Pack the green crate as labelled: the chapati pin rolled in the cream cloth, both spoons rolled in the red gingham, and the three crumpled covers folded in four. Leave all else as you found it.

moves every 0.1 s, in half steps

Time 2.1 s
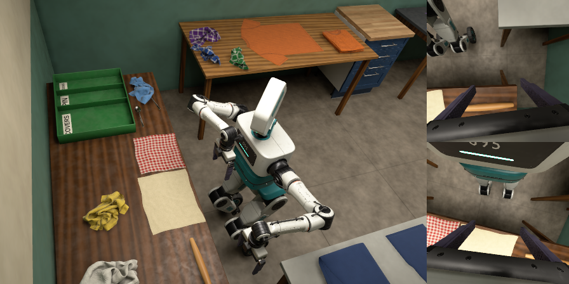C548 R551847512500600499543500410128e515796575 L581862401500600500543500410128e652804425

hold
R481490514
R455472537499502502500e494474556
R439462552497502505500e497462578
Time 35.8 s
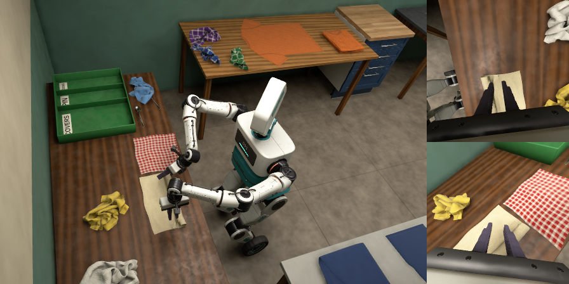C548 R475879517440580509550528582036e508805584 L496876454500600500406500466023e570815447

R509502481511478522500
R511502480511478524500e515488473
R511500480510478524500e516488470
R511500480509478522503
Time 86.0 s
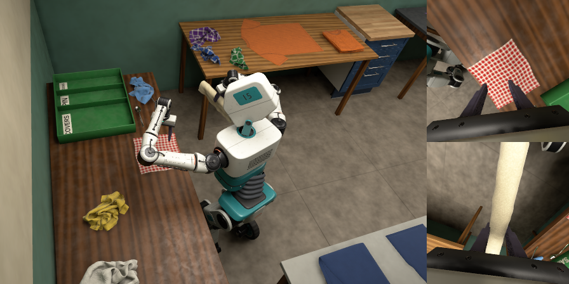C548 R553865667480594528420500440039e635832657 L473862570500600500401500514060e461811498

B498500481
B498500479
R502500499 B498500477
L501500502 B498500475
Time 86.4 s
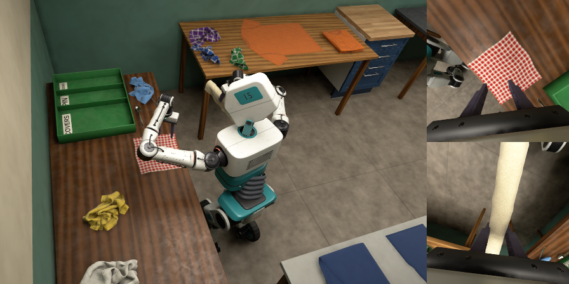C548 R562865669482594529416500445039e643832654 L476862577500600500402500520060e459811506

B498500474
R500498500 B498500473
B498500473
B497500474
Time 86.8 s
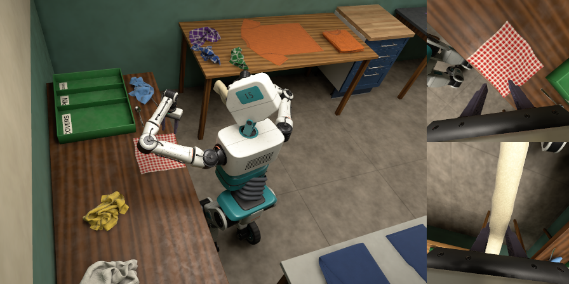C548 R575865670484594530412500453039e654832648 L481862586500600500404500529060e458811516

B497500474
B498500474
B498500475
B498500477
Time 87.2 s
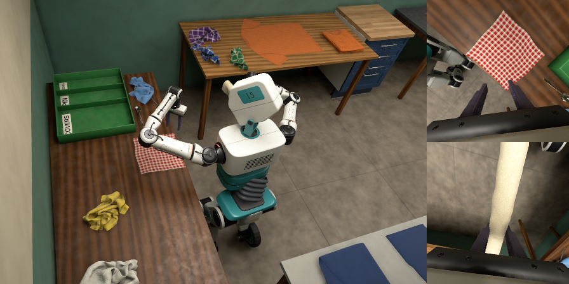C548 R586865670486594531408500460039e664832642 L486862594500600500407500536060e458811526

B498500479
B498500481
L499500498 B499501484
B499501487
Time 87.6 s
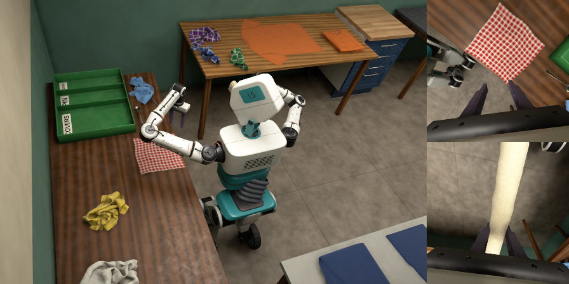C548 R595865669488594532406500465039e670832636 L490862599500600500409500542060e458811533

B499500489
L500500500 B499499492
B500500495
R498498501
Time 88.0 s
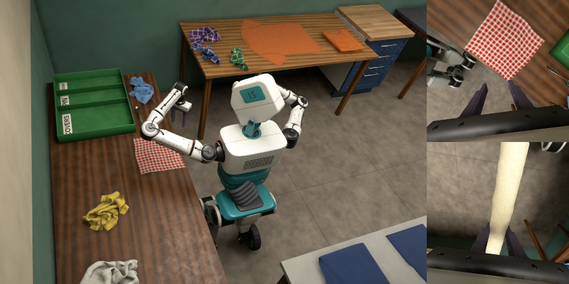C548 R598865669489594532405500468039e673832634 L492861601500600500410500544060e458811537

B504500499
B511500500
B520500500
B528500500
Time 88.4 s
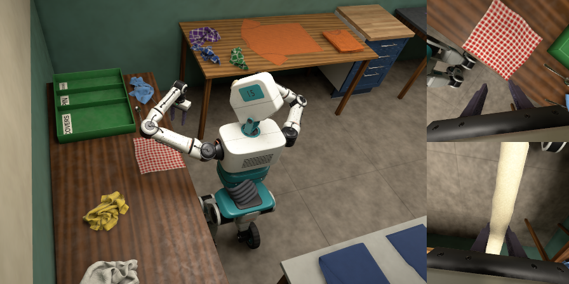C548 R597864673489594533405500468039e671832639 L491861606500600500410500544060e456811541

B536500500
B543500500
B548500500
B554500500
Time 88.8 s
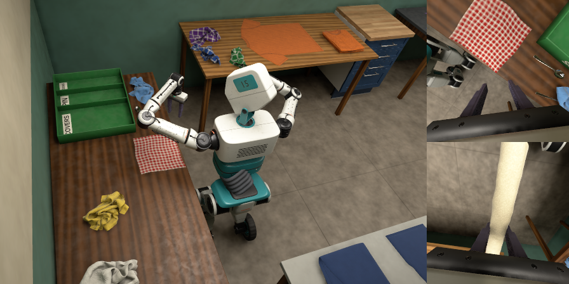C548 R591865691489594532405500468039e666832656 L485862623500600500410500544060e450812559

B559500500
B562500500
B565500500
B567500500
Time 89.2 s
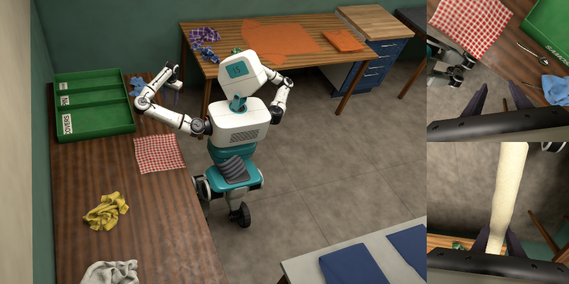C548 R582864717489594532405500468039e657832682 L476861649500600500410500544060e442812585

R500500500 B568500500
B569500500
B568500500
B566500501
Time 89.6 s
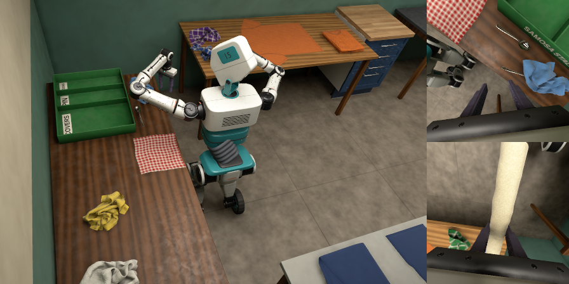C548 R572865746489594532405500468039e647832711 L466862679500600500410500544060e432811614

B562500501
B558500500
B554500500
B549500500
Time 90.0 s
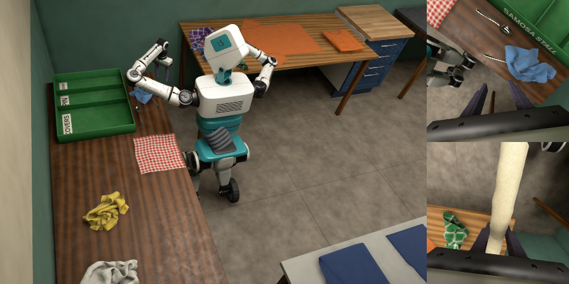C548 R563865771489594532405500468039e638832737 L457862704500600500410500544060e423811639

B543500500
B536500500
B528500500
B520500500
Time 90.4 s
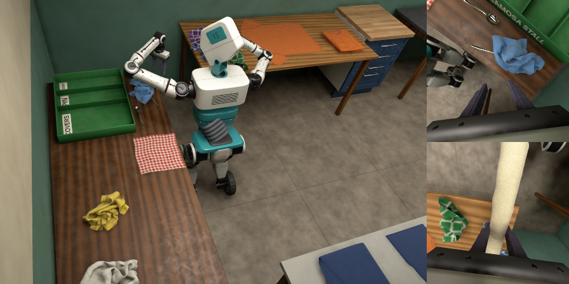C548 R558865787489594532405500468039e633832752 L452862720500600500410500544060e418811655

B513500500
hold
B501500501
B500500504
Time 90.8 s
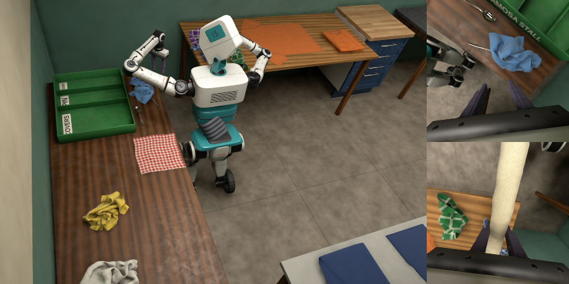C548 R557865790489594532405500468039e631832756 L451862723500600500410500544060e417811658

B500500506
B501500509
B501500511
B501500513
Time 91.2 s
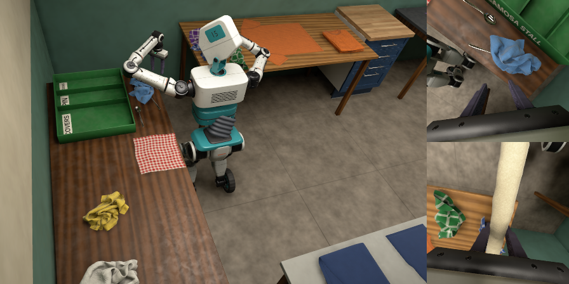C548 R553865790488594532406500465039e629832758 L449862720500600500409500541060e416811654

B501500514
B501500515
B501500516
B501500516
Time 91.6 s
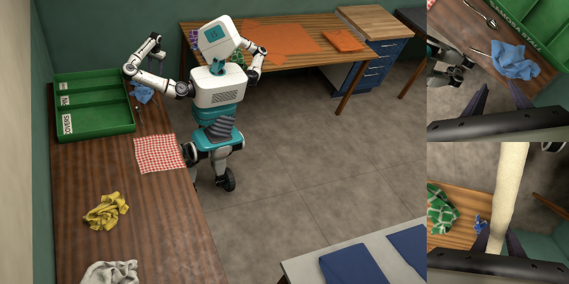C548 R546865791487594531408500461039e623832762 L445862715500600500407500537060e416812648

B501500516
B501500515
B501500514
B501500513
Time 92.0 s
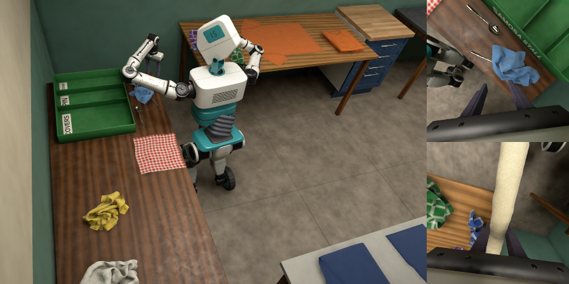C548 R540865791485594531410500456039e618832766 L442862711500600500406500533060e416812642

B501500511
B501500509
B501500506
B500500504
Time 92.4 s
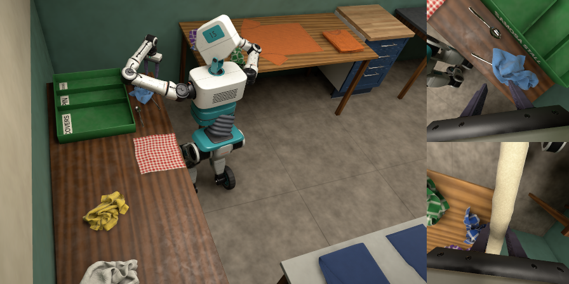C548 R535865791484594530411500454039e615832768 L441862708500600500405500530060e417812639

hold
B500500502
B501500504
B501500506
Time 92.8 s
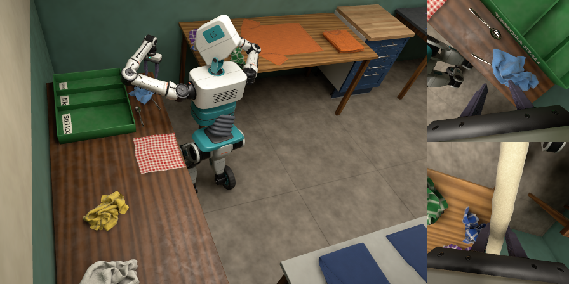C548 R534865791484594530412500453039e614832768 L440862707500600500404500529060e417811638

B500500509
B500500511
B501500513
B501500515
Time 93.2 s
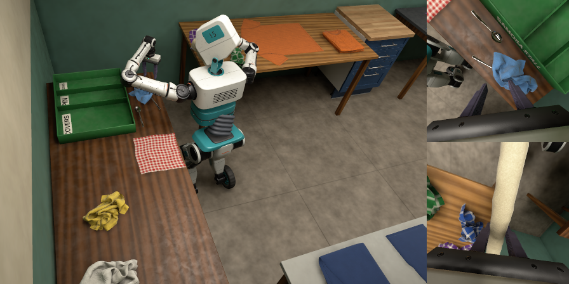C548 R530865790483594530413500450039e610832771 L438862704500600500403500526060e417811634

B501500516
B501500516
B501500516
B501500516
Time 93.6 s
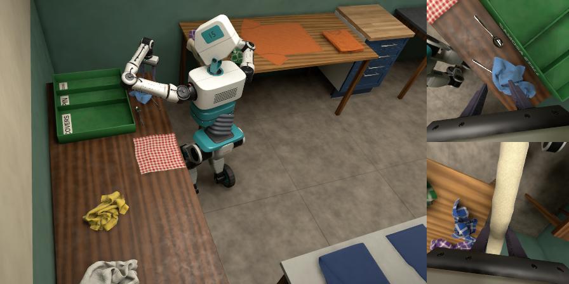C548 R523865789482594529416500446039e603832774 L436862698500600500402500521060e418812627

B501500515
B501500514
B501500512
B501500511
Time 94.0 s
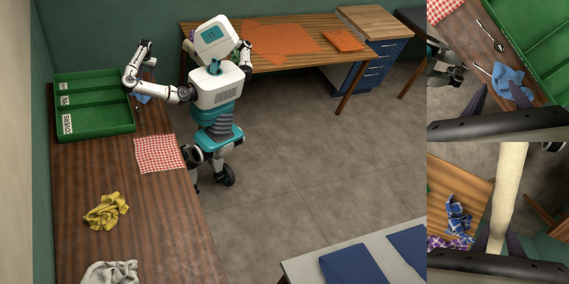C548 R516865788481594528418500442039e598832776 L434862694500600500401500517060e419812622

B501500509
B501500506
B500500503
hold
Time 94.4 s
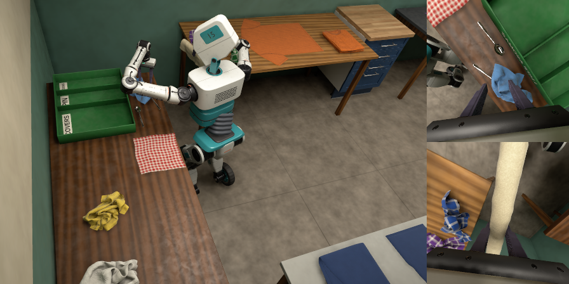C548 R513865788480594528419500441039e595832778 L433862692500600500401500515060e420812620

B500500502
B501500505
B501500507
B500500509
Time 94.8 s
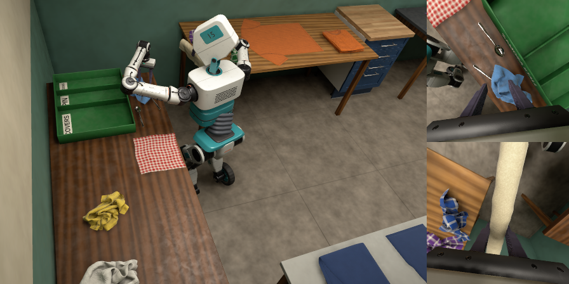C548 R512865788480594527420500440039e593832778 L432862690500600500401500514060e420811618

B500500511
B501500513
B501500515
B501500516
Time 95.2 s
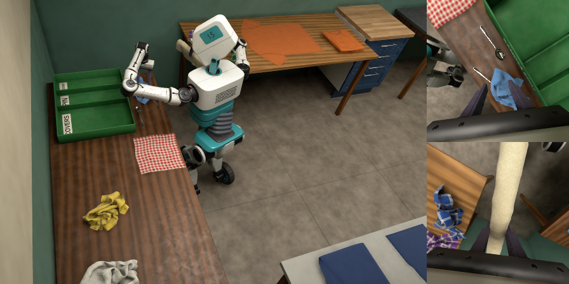C548 R506865786479594527423500437039e588832780 L430862686500600500400500510060e421811613

B501500516
B501500516
B501500516
B501500515
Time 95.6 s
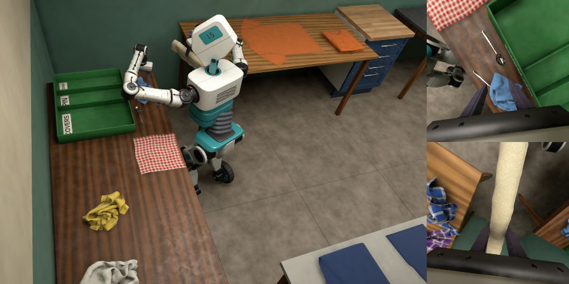C548 R499865784477594525426500433039e582832782 L429862680500600500400500505060e423812607

B501500514
B501500512
B501500510
B501500508
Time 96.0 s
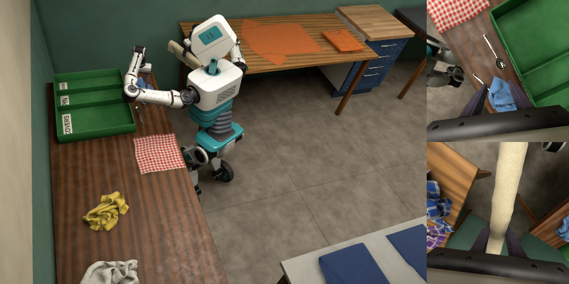C548 R494865782476594525429500430039e576832784 L428862676500600500400500501060e425812602

B501500506
B500500504
hold
B500500502
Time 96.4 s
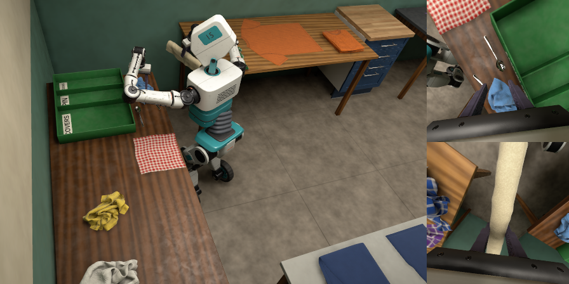C548 R492865782476594524430500429039e575832784 L427862674500600500400500499060e426812601

B500500504
B501500507
B501500510
B501500512
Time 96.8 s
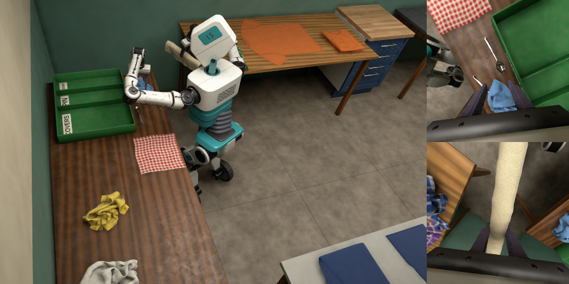C548 R490865781475594524431500428039e572832785 L427862672500600500400500497060e427811599

B501500513
B501500514
B501500516
B501500516
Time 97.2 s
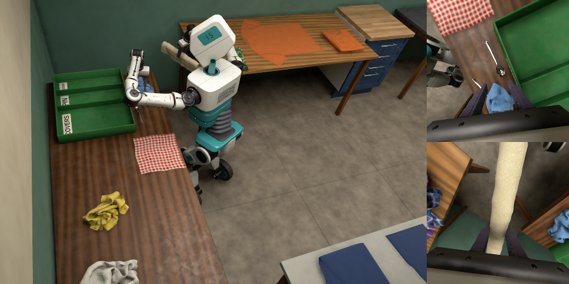C548 R484865778474594523434500425039e566832786 L426862667500600500400500493060e429811594

B501500516
B501500516
B501500515
B501500514
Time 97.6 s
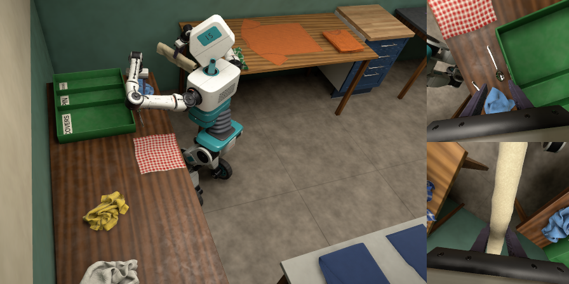C548 R477865775473594521438500421039e559832787 L425862661500600500401500488060e432812588

B501500512
B501500510
B500500508
B500500506
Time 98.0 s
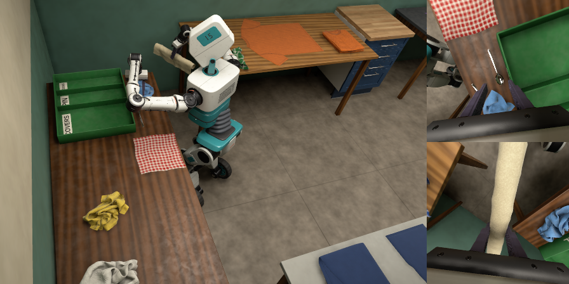C548 R473865773473594520441500419039e554832787 L425862657500600500401500485060e434812584

hold
B500500501
B500500502
B501500505
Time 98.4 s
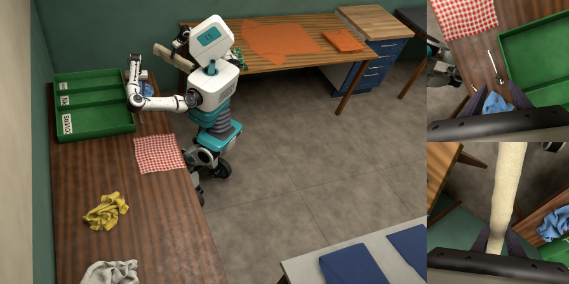C548 R472865773472594520441500419039e553832788 L425862656500600500401500484060e434812584

B501500508
B501500510
B500500512
B501500513
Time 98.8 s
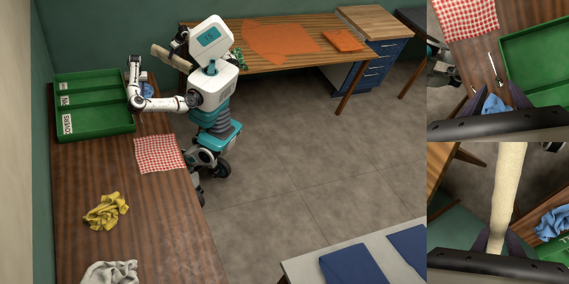C548 R469865770472594519444500417039e549832788 L425862653500600500402500481060e436811580

B501500514
B501500516
B501500517
B501500516
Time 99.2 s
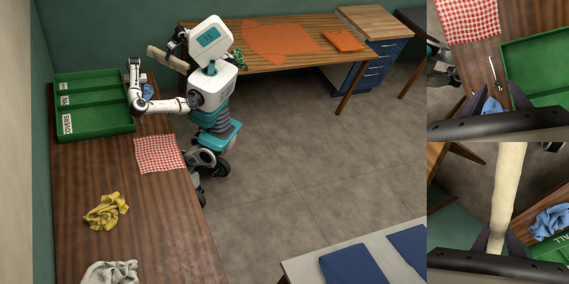C548 R463865767471594518448500415039e542832788 L425862647500600500403500476060e440811575

B501500515
B501500515
B501500514
B501500512
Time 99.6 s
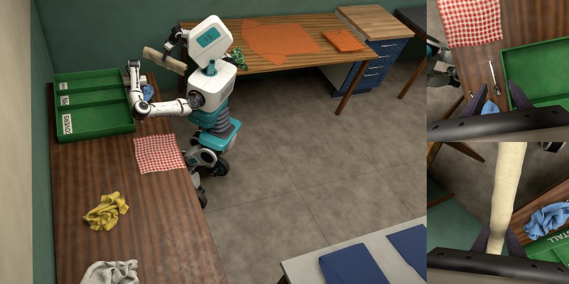C548 R457865763470594517452500412039e536832788 L425862641500600500404500472060e443812571

B501500510
B501500508
B500500505
B500500503
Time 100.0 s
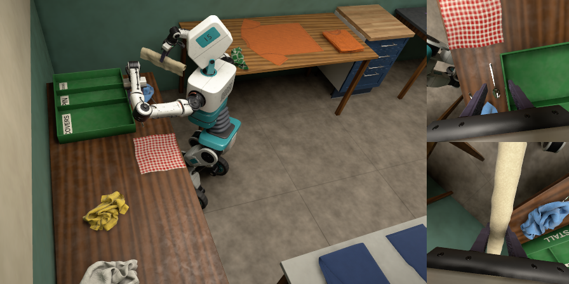C548 R454865761470594516454500411039e532832788 L425862638500600500405500469060e445812568

hold
B500500502
B500500505
B501500508
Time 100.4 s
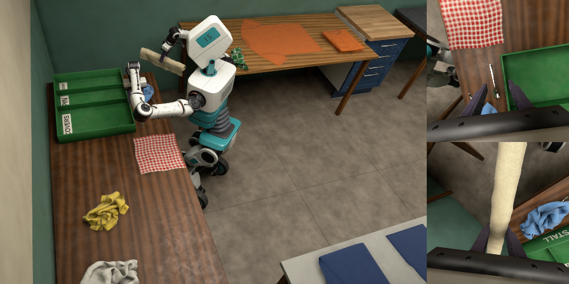C548 R454865760470594516455500411039e531832788 L425862637500600500405500469060e446811567

B501500510
B501500512
B501500514
B501500515
